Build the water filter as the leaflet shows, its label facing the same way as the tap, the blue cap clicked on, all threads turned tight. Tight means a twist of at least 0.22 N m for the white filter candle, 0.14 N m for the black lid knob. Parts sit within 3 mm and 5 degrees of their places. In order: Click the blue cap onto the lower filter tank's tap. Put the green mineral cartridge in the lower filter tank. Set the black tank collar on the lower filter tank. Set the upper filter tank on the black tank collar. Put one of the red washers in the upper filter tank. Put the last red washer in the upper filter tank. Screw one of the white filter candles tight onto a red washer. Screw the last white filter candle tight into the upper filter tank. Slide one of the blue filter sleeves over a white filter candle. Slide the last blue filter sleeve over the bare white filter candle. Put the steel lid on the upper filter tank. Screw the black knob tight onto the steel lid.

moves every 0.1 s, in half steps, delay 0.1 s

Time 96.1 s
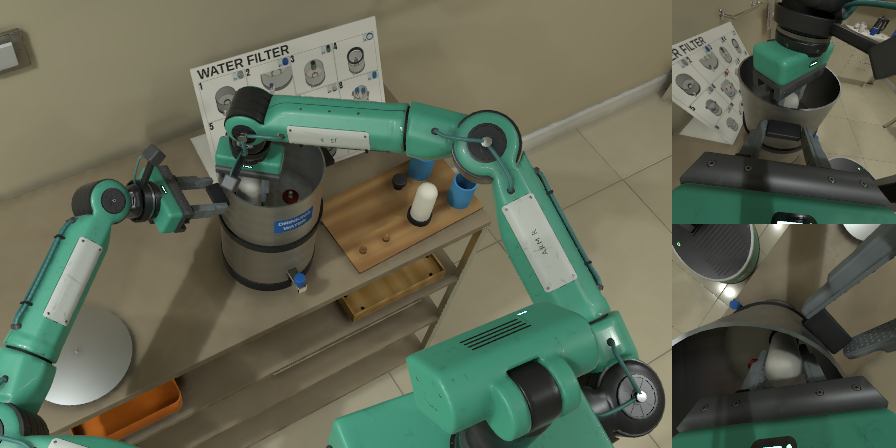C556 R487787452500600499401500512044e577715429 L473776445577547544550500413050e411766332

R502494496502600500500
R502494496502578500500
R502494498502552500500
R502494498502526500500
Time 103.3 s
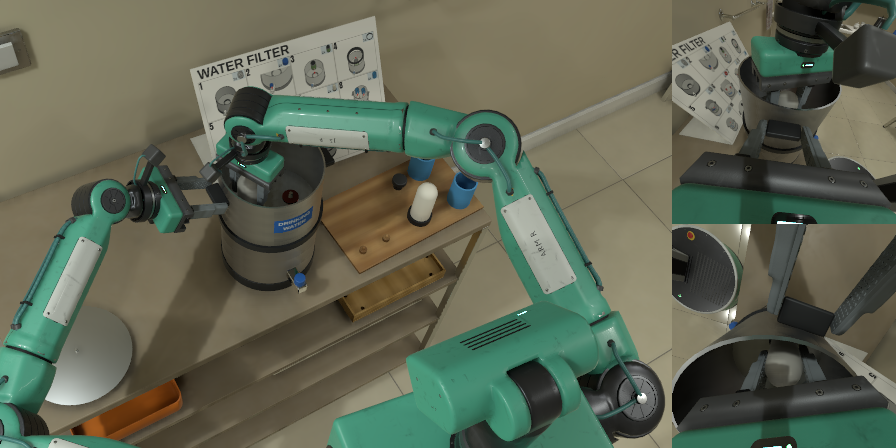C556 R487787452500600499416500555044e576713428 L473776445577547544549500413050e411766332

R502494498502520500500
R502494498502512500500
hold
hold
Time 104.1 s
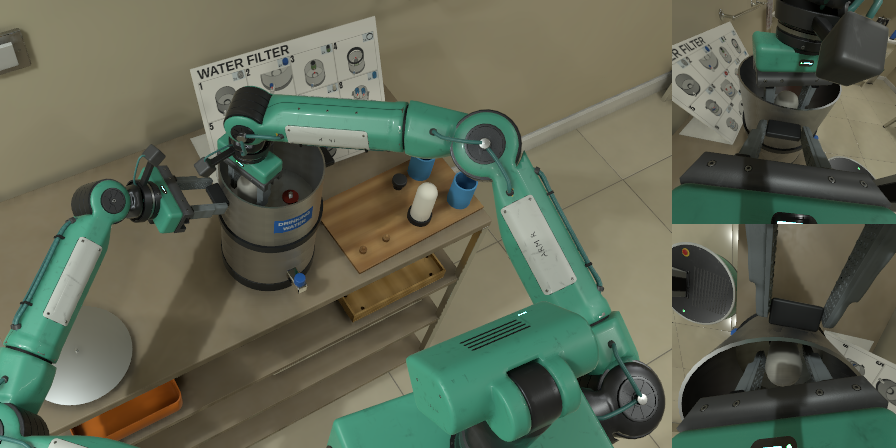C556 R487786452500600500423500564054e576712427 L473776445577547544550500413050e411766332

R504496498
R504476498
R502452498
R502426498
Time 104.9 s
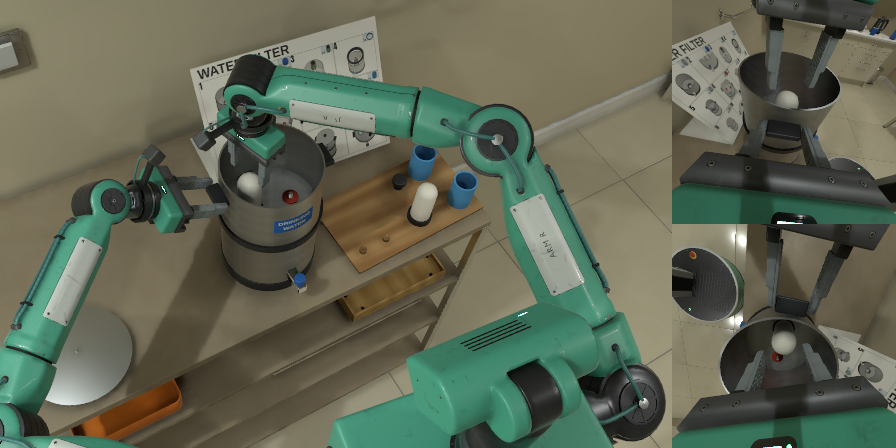C556 R487768452500600500422500563054e577705424 L473776445577547544550500413050e411766332

R545456513500470500500
R570462519500466500500
R588472525500464500500
R600484528500464500500e584486523
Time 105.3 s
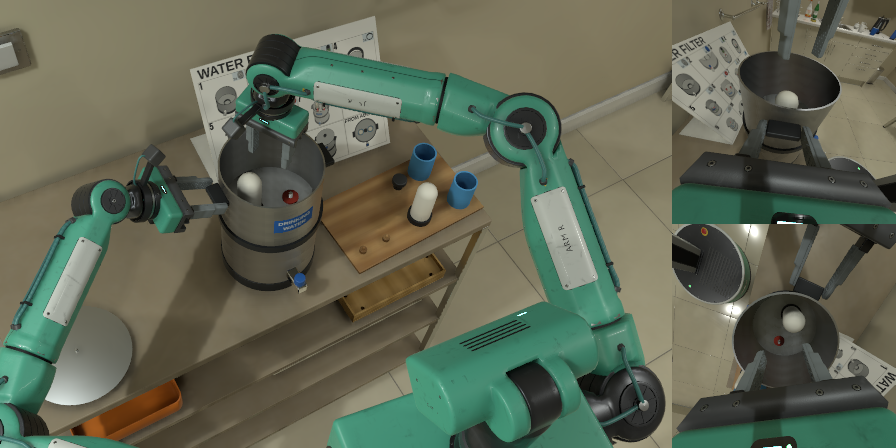C556 R498760455500600500411500545054e586701426 L473776445577547544550500413050e411766332

R603496531500464500500
R605508531500464498500
R605520531500464498500
R600534528500466500500
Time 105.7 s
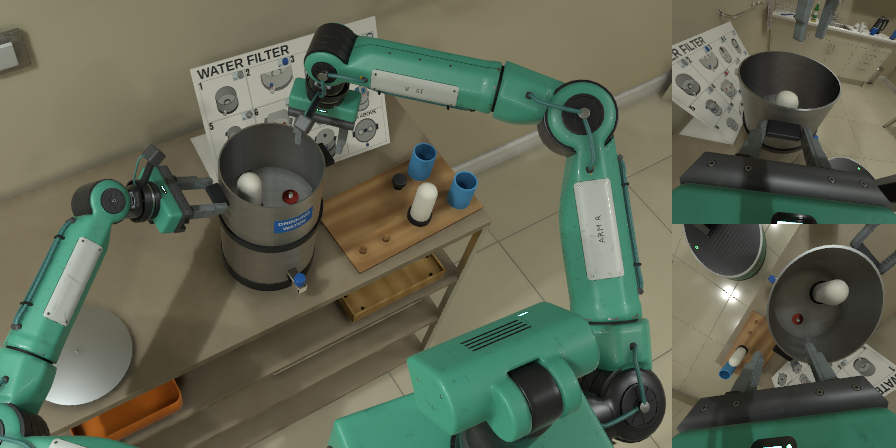C556 R517759462500600500403500522062e606698431 L473776445577547544550500413050e411766332

R596546528500466500500
R592556528500466498500
R588562525500466498500
R584568525500466500500e565538513
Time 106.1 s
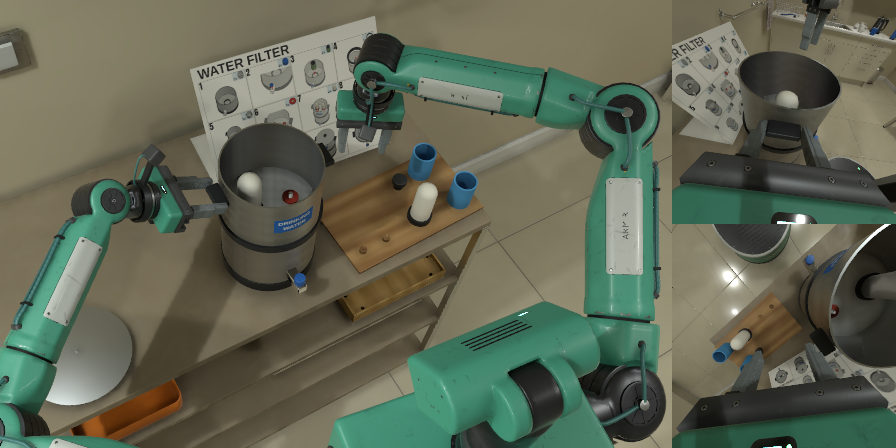C556 R539771469500600500400500494062e625704436 L473776445577547544550500413050e411766332

R580570524500466500500
R580574522500466500500
R576574522500466500500
R576576522500466498500
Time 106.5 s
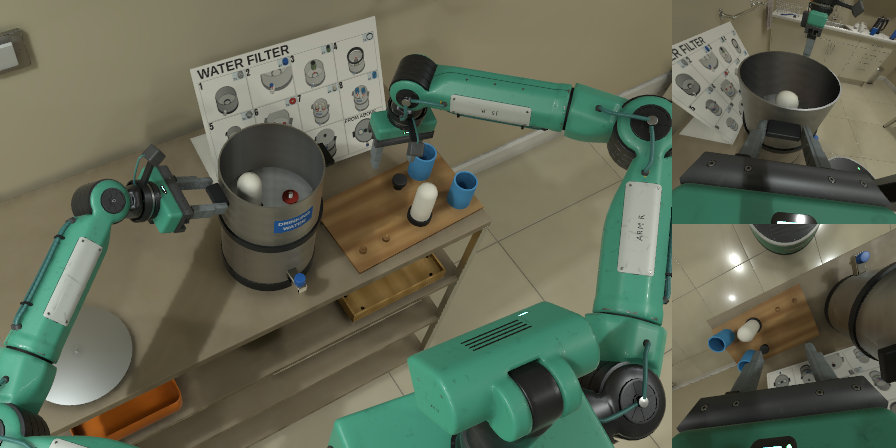C556 R554784474500600500404500472062e640712438 L473776445577547544550500413050e411766332

R576576522500464498500
R574576522500464500500
R570574521500468500500e542540498
R557560516500474500500e528530499
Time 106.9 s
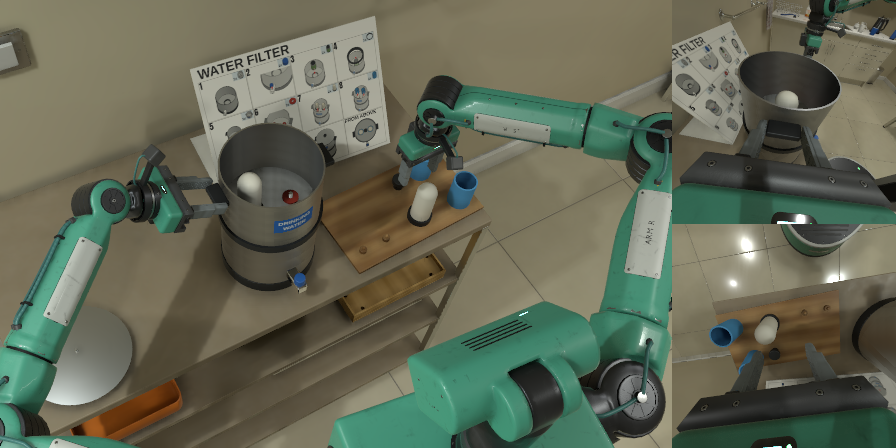C556 R571803479500600500416500445062e651722438 L473776445577547544550500413050e411766332

R541540510500482500500
R522520504500490500500
hold
hold
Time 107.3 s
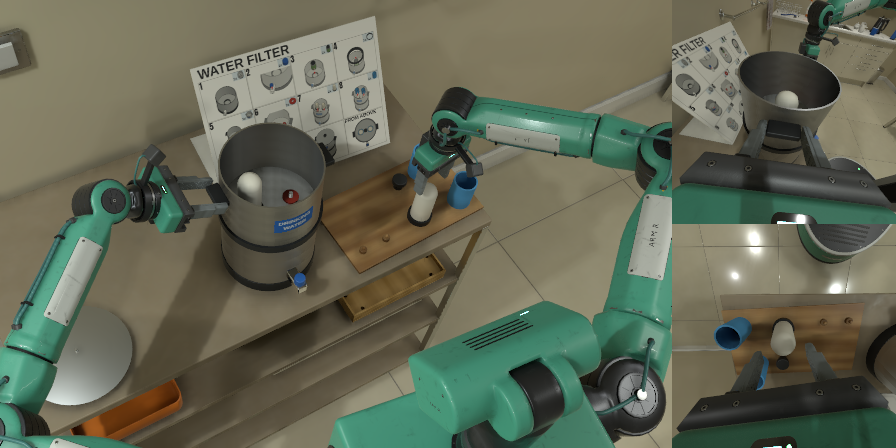C556 R578810482500600500423499436062e657727438 L473776445577547544550500413050e411766332

hold
hold
hold
R500500498
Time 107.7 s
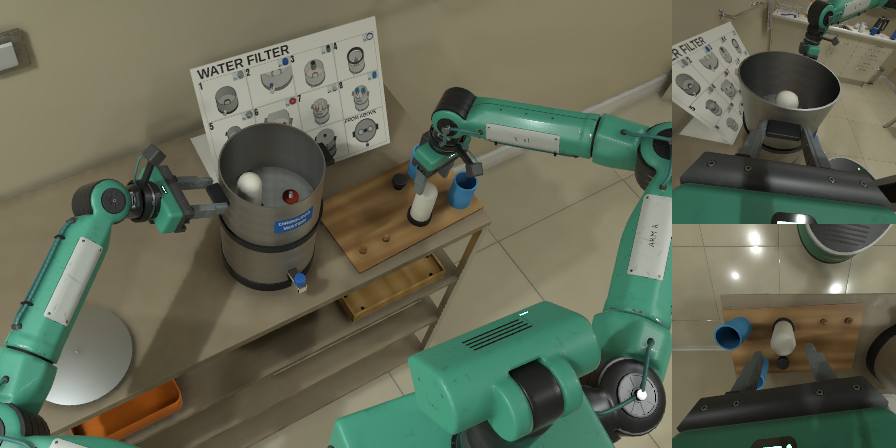C556 R578810482500600500423500436062e657727438 L473776445577547544550500413050e411766332

hold
hold
hold
R502522498
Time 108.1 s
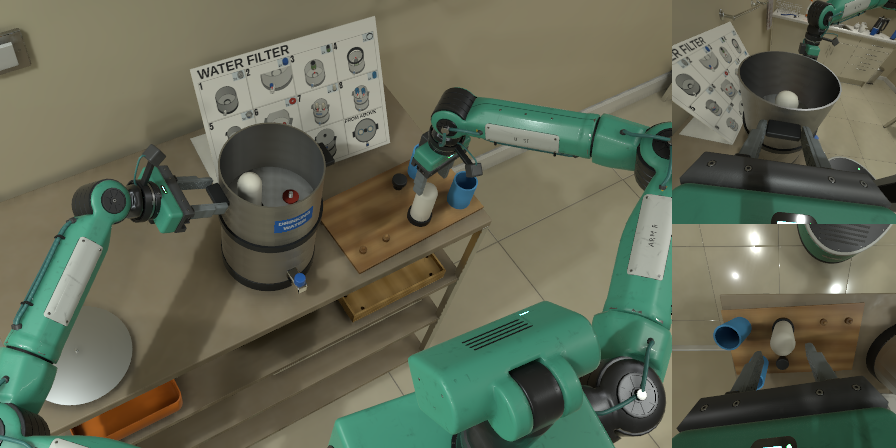C556 R578811482500600500423500436062e656727438 L473776445577547544550500413050e411766332

R502548500
R502566500
R502568500502500500500
R502554498
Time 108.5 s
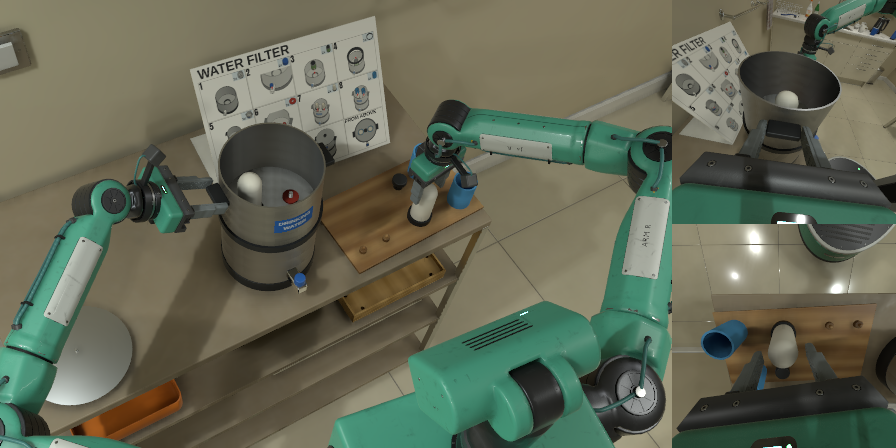C556 R578821482500600500423500436062e655731439 L473776445577547544550500413050e411766332

R500534498
R500514498
hold
hold
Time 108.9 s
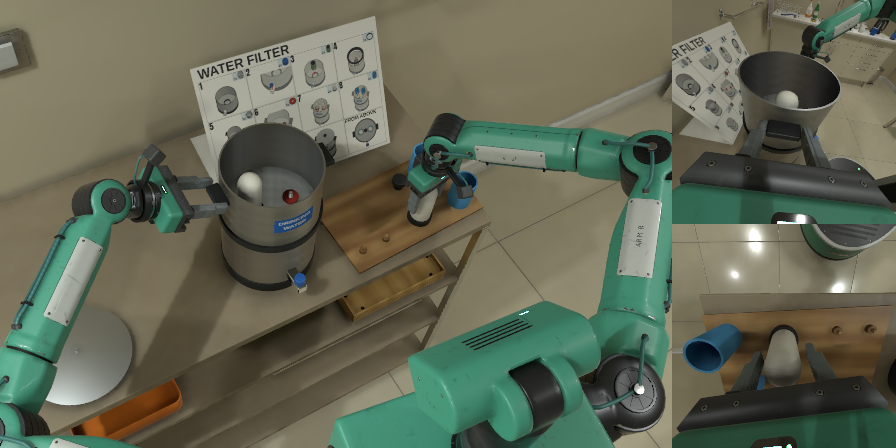C556 R578828482500600500423500436062e654735440 L473776445577547544550500413050e411766332

R500496498500500500460
R500498498500500500460
R500498498500500500460
R502498498500500500490
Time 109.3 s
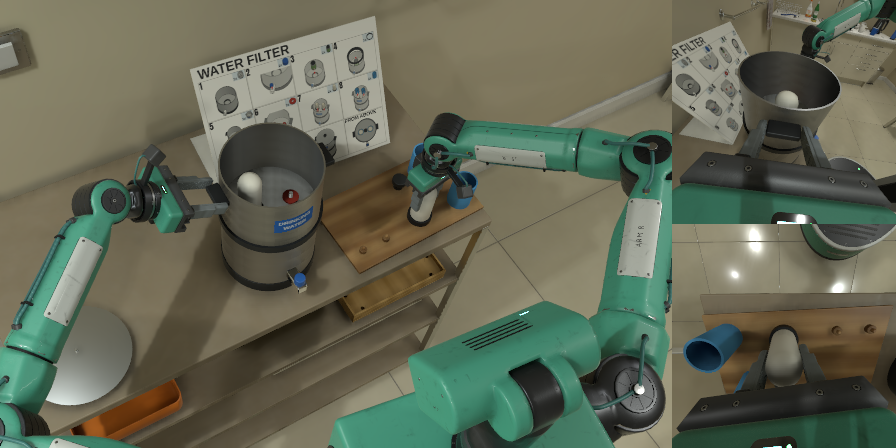C556 R578828482500600500423500436044e654735440 L473776445577547544550500413050e411766332

R502498498500500500490
R502498498500500500490
hold
hold
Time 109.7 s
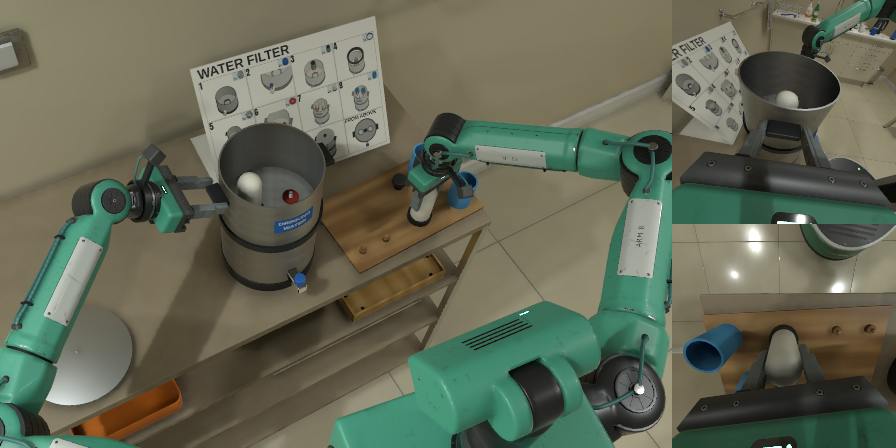C556 R578828482500600500423500436044e654735440 L473776445577547544550500413050e411766332

hold
hold
R498476498500496500500
R494450495500490500500e492476499
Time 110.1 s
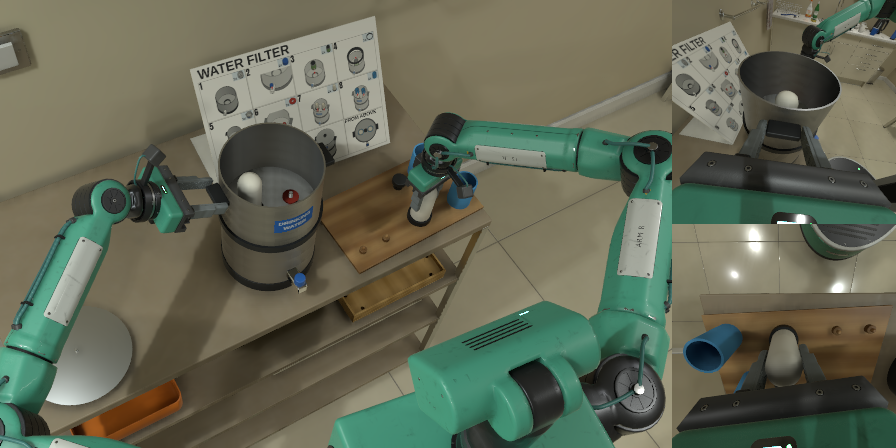C556 R578828482500600500423500436044e654735440 L473776445577547544550500413050e411766332

R479422494500482500500
R465406488500474500500
R455400487500470500500
R451402487500470500500
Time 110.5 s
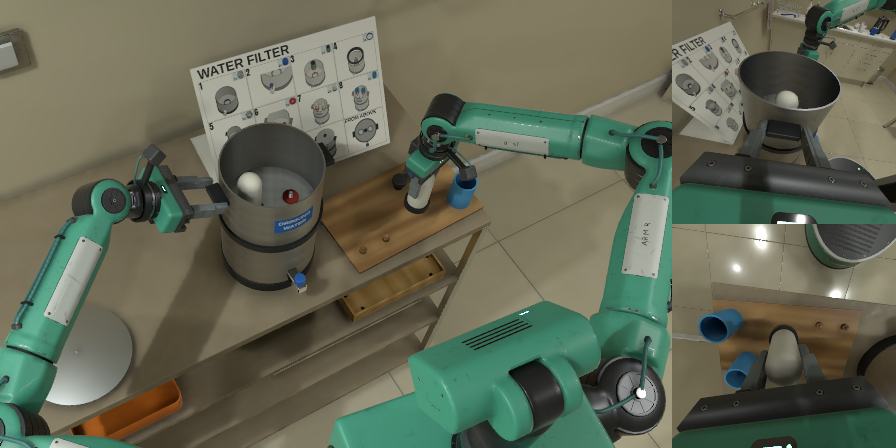C556 R574814481500600500432500427044e653729439 L473776445577547544550500413050e411766332

R447402486500470500500
R445404484500472500500e458458500
R446406482500472500500e454458499
R445406484500472500500e452462499
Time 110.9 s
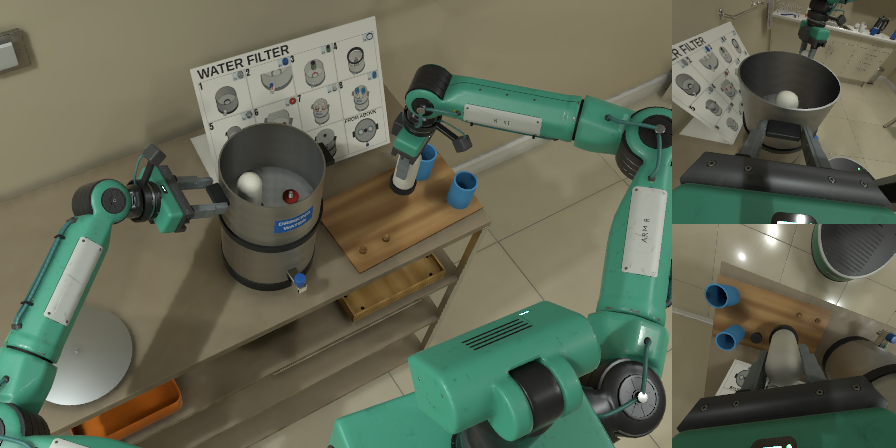C556 R563793478500600500450500414044e647720439 L473776445577547544550500413050e411766332

R445406484500472500500
R443406484500470500500
R443406484500470500500
R443408484500470500500
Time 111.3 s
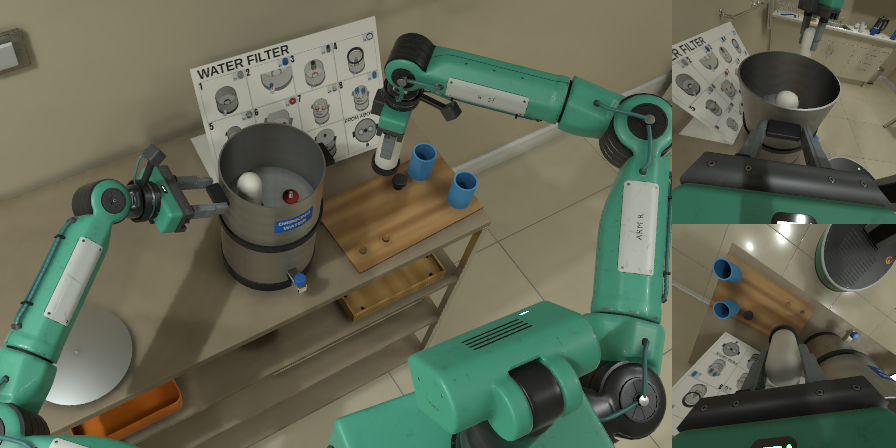C556 R551774475500600500469500405044e637712438 L473776445577547544550500413050e411766332

R438414481502470502500
R428422478502470502500
R418436477500470500500e410478491
R410450475500470500500e403484488
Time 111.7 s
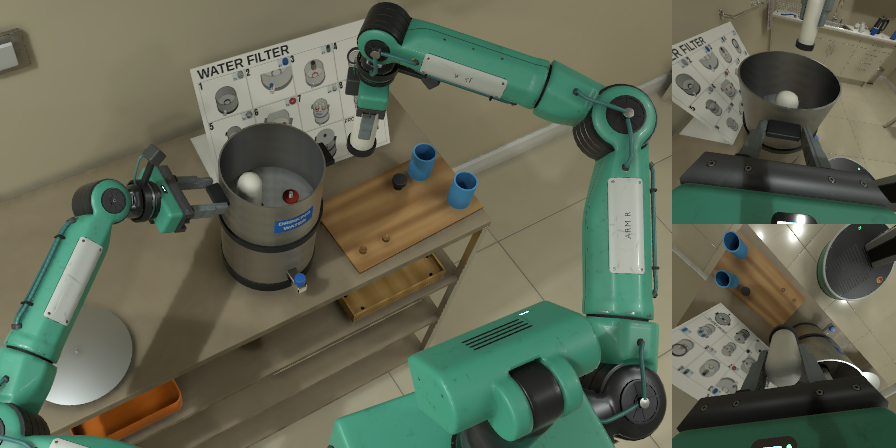C556 R534754471500600500494500400044e624706437 L473776445577547544550500413050e411766332

R408466474500468500500e403494488
R412480475500466500500
R430500479500466500500
R451518485502468500500
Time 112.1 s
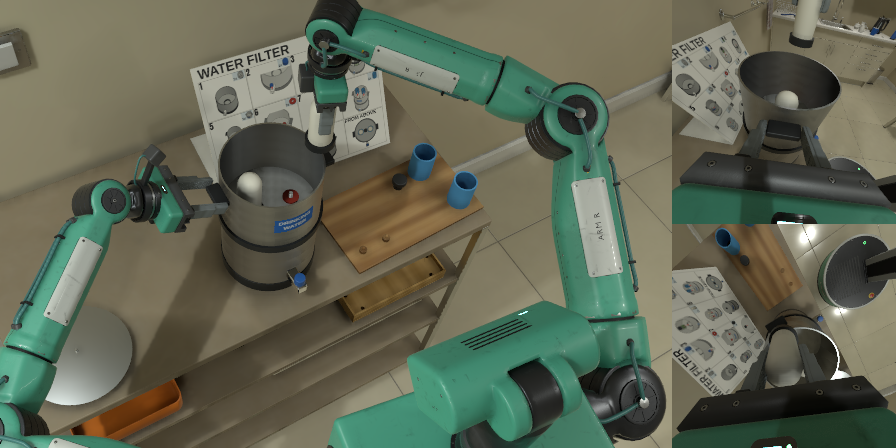C556 R515748465501600500518500402044e605704434 L473776445577547544550500413050e411766332

R475526491502474502500
R492532497500484502500
R502552498
R504572498500498500500
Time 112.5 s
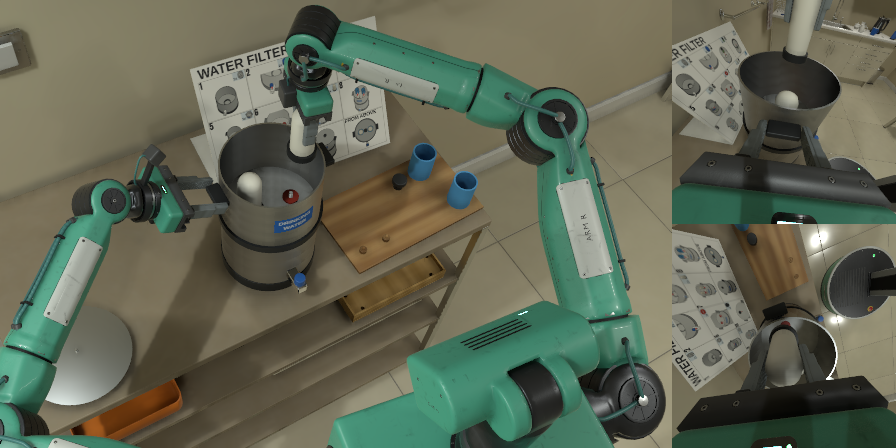C556 R509755464500600500534500406044e599707434 L473776445577547544550500413050e411766332

R504568498
R502552498
R502526498
R502508498
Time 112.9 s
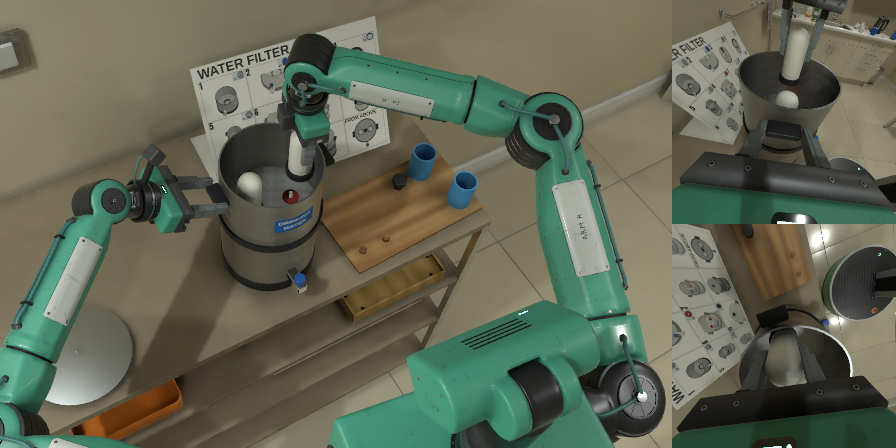C556 R509769464500600500534500406044e600713437 L473776445577547544550500413050e411766332

hold
hold
R498514496
R494534495
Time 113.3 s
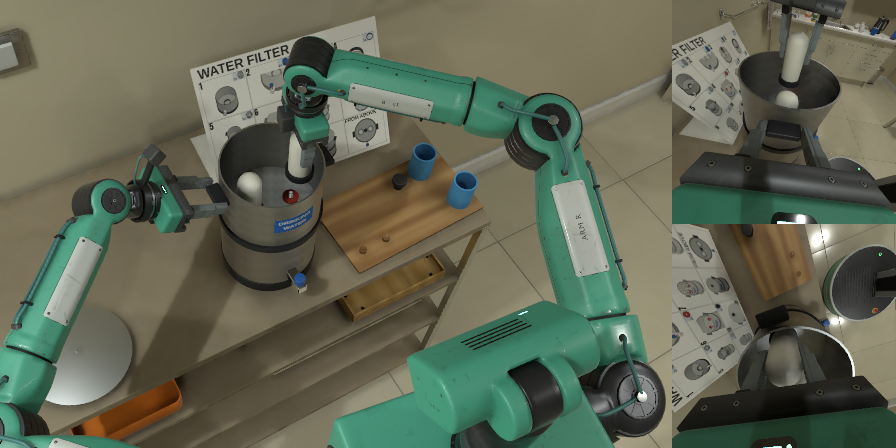C556 R509769464500600500534500406044e600714438 L473776445577547544550500413050e411766332

R489552493
R487556493e479526504
R491544493
R498528496
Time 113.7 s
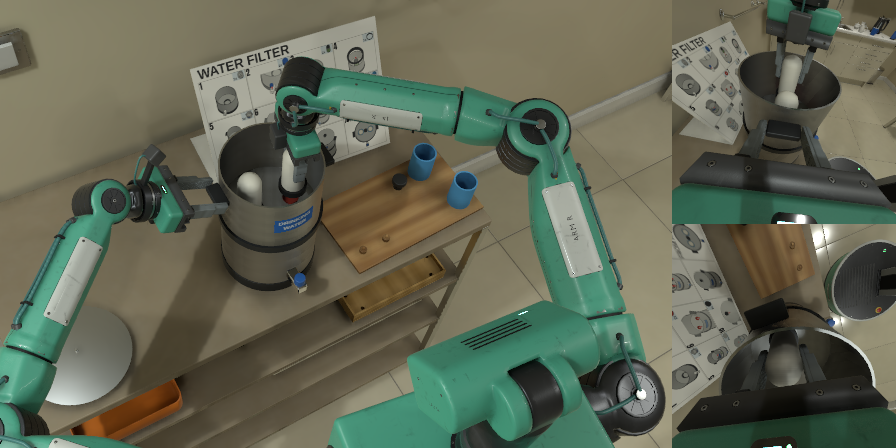C556 R506781463500600500534500406044e597718439 L473776445577547544550500413050e411766332

R502518496
R502514498
R502506498
hold
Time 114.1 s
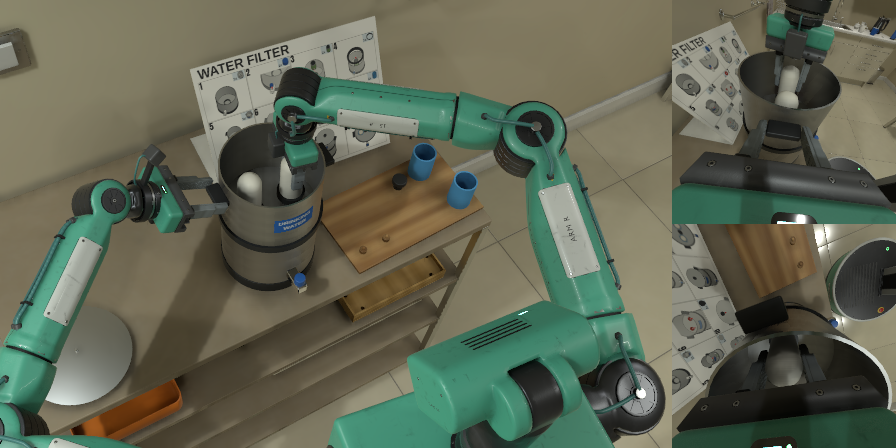C556 R506785463500600500534500406044e597721439 L473776445577547544550500413050e411766332

hold
hold
hold
hold
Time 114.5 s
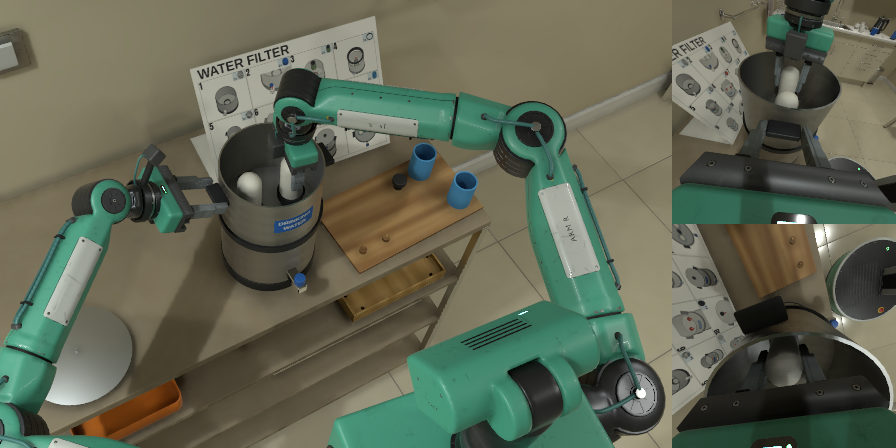C556 R506785463500600500534500406044e597721439 L473776445577547544550500413050e411766332

R504496500
hold
hold
hold
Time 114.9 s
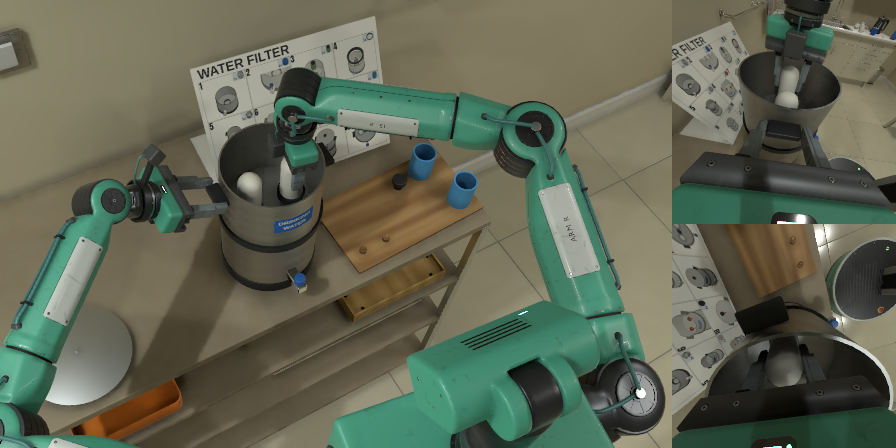C556 R506785463500600500534500406044e597721439 L473776445577547544550500413050e411766332

R504502498
R504504498500508500500
R504502498500544500500
R502502498502582500500
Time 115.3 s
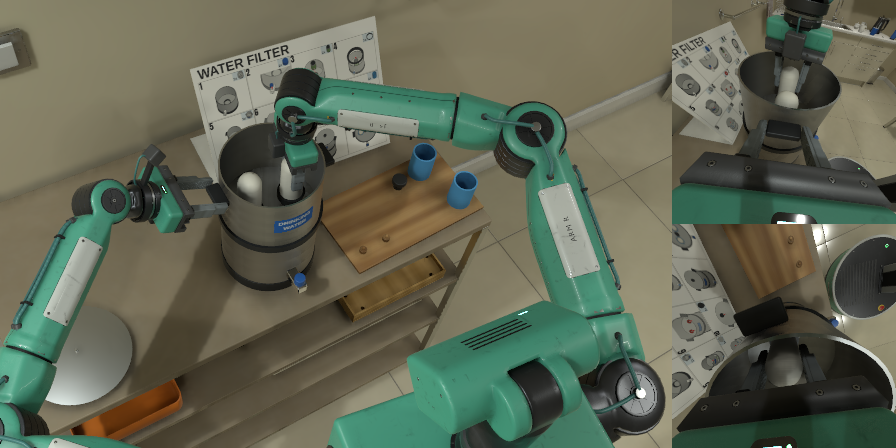C556 R506786463500600500529500404044e597721439 L473776445577547544550500413050e411766332

R502502498502600500500
R502502498500604500500e489484491
R502502498500606500500
R502500498502606500500
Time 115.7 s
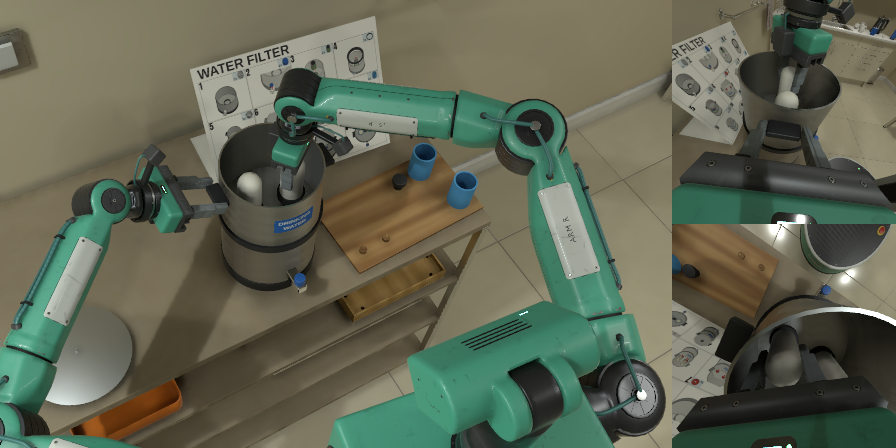C556 R506786463500600500458500409044e596718438 L473776445577547544550500413050e411766332

R502500498502604500500
R502500496502604500500
R502500496502604500500e487482489
R502500496502606500500
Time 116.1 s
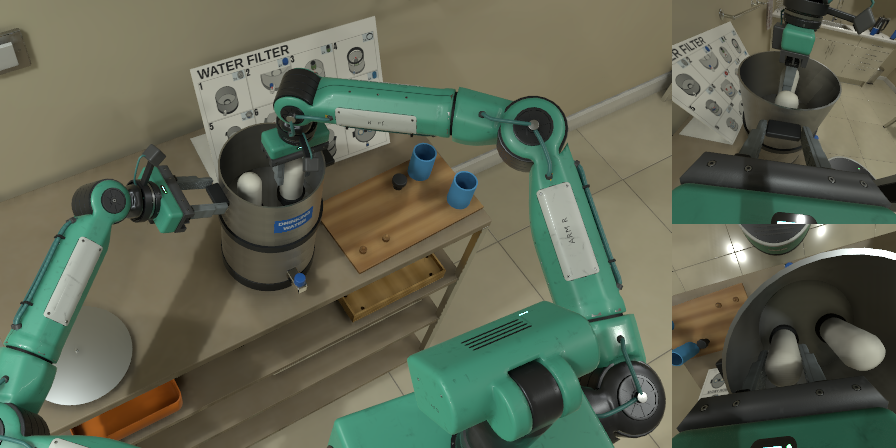C556 R506786463500600500407500464044e595714436 L473776445577547544550500413050e411766332

R502500496502606502500
R500500496502606502500
R500500496502604502500e483480486
R500500496502604502500
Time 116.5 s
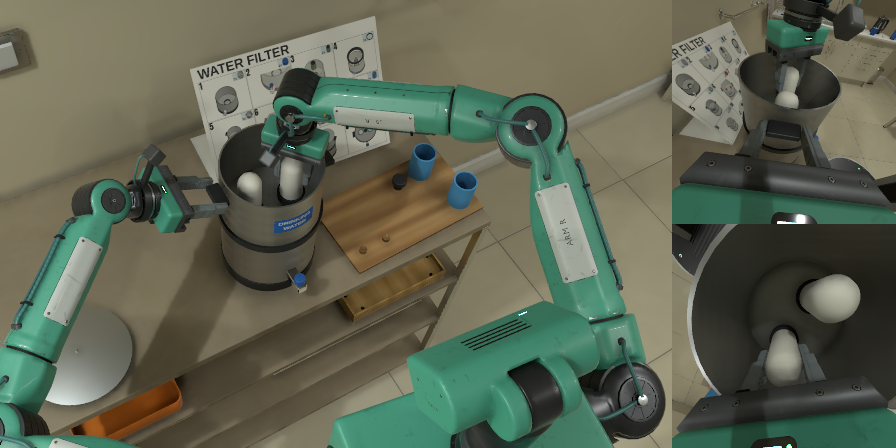C556 R506786463501600500409501540044e594710434 L473776445577547544550500413050e411766332

R500500496502604502500
R500500496502600502500
R500498496502580502500
R500498496502554502500
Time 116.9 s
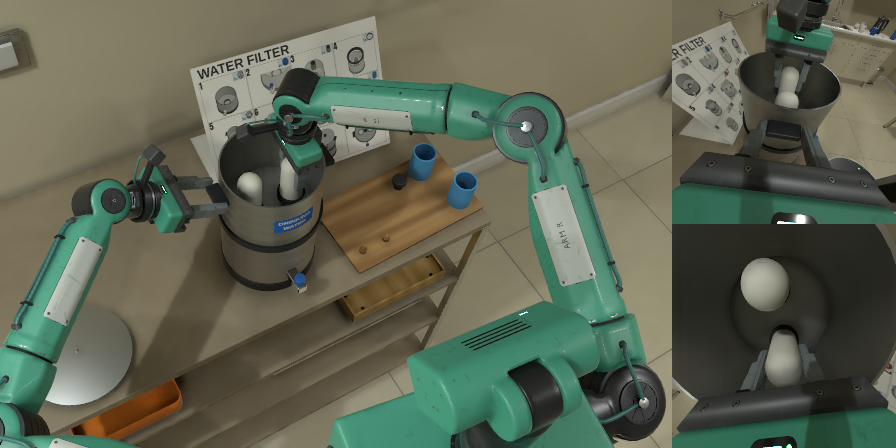C556 R507786463501600499459501591044e591705431 L473776445577547544550500413050e411766332

R500498498502526500500
hold
hold
R500500496502500502510
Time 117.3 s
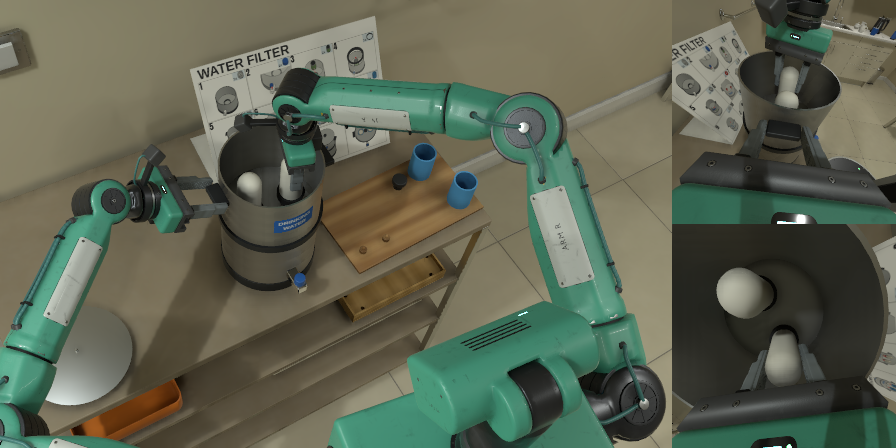C556 R506786463501600499476501597044e590704430 L473776445577547544550500413050e411766332

hold
hold
hold
R504498500500492500500
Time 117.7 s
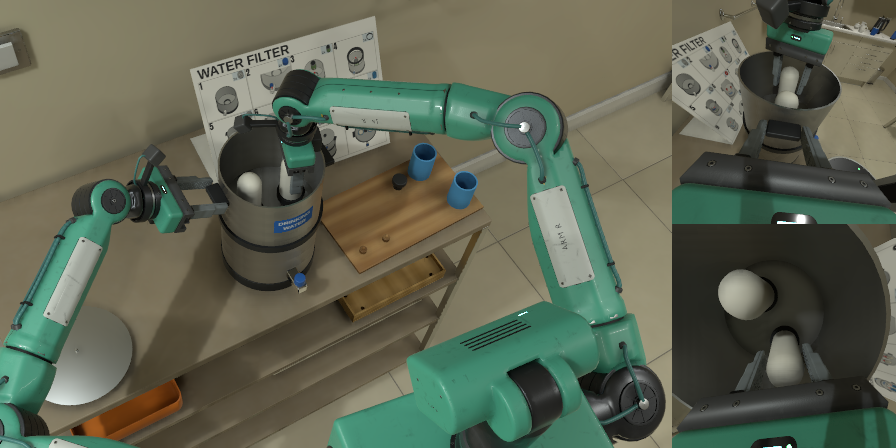C556 R506786462500600500476500597054e590703430 L473776445577547544550500413050e411766332

R504498500500454500500
R502498498500414500500
R504498498502396500500e505524515
R504498500502392500500
